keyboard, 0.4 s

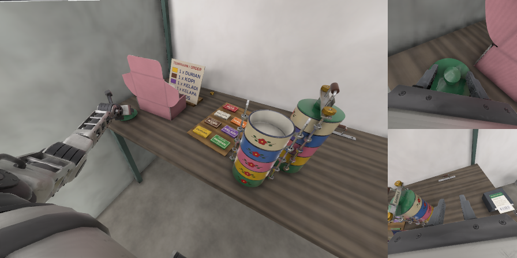R 492 166 156, 49 57 66, 80 0 -60, 34. L -381 470 671, -11 57 81, 99 0 14, 66. Base. Head 27 42. Camera 502, 0 67 74, 100 0 0

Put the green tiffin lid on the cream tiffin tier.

L> d1 r20 s1 x65
